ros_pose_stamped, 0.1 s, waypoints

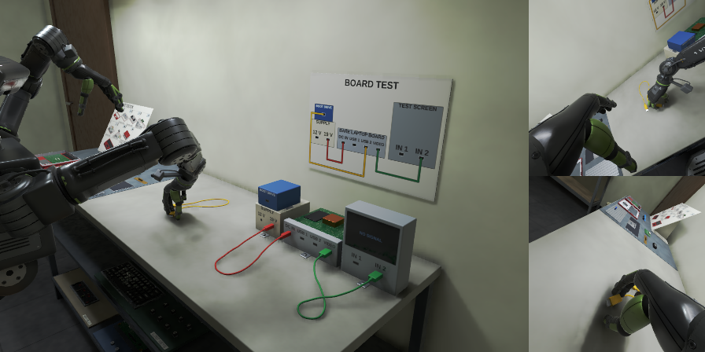R 482 14 15, -4 1 -100, 4 100 1, 41, tips 17 18 124, 23 72 125, 4 77 125, -10 40 66, -21 39 59. L 332 133 359, 0 0 -100, -100 0 0, 96, tips 15 12 123, 21 -106 124, 4 -106 125, -13 -107 122, -28 -104 102. Base. Camera -61 -1048 521, 63 71 -31, 75 -67 0
right_pose: {position: {x: 0.4820, y: 0.0138, z: 0.0147}, orientation: {x: -0.018, y: -1.000, z: -0.007, w: 0.021}}
right_gripper: {position: 0.0411}
right_thumb: {thumb_x: 0.0173, thumb_y: 0.0183, thumb_z: 0.1244}
right_index: {index_x: 0.0233, index_y: 0.0716, index_z: 0.1247}
right_middle: {middle_x: 0.0039, middle_y: 0.0773, middle_z: 0.1247}
right_ring: {ring_x: -0.0101, ring_y: 0.0401, ring_z: 0.0658}
right_little: {little_x: -0.0213, little_y: 0.0387, little_z: 0.0586}
left_pose: {position: {x: 0.3321, y: 0.1334, z: 0.3591}, orientation: {x: 0.707, y: -0.707, z: -0.001, w: 0.000}}
left_gripper: {position: 0.0960}
left_thumb: {thumb_x: 0.0150, thumb_y: 0.0120, thumb_z: 0.1231}
left_index: {index_x: 0.0211, index_y: -0.1056, index_z: 0.1242}
left_middle: {middle_x: 0.0040, middle_y: -0.1062, middle_z: 0.1253}
left_ring: {ring_x: -0.0126, ring_y: -0.1069, ring_z: 0.1215}
left_little: {little_x: -0.0282, little_y: -0.1044, little_z: 0.1022}
base: {forward: 0.0000, left: 0.0000, turn_left: 0.000}

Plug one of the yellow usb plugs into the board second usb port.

right_pose: {position: {x: 0.4820, y: 0.0130, z: 0.0121}, orientation: {x: -0.025, y: -0.999, z: -0.005, w: 0.025}}
right_gripper: {position: 0.0359}
right_thumb: {thumb_x: 0.0148, thumb_y: 0.0226, thumb_z: 0.1245}
right_index: {index_x: 0.0233, index_y: 0.0698, index_z: 0.1251}
right_middle: {middle_x: 0.0048, middle_y: 0.0752, middle_z: 0.1268}
right_ring: {ring_x: -0.0103, ring_y: 0.0401, ring_z: 0.0658}
right_little: {little_x: -0.0205, little_y: 0.0381, little_z: 0.0579}
left_pose: {position: {x: 0.3326, y: 0.1330, z: 0.3590}, orientation: {x: 0.707, y: -0.707, z: 0.000, w: 0.000}}
base: {forward: 0.0000, left: 0.0000, turn_left: -0.001}
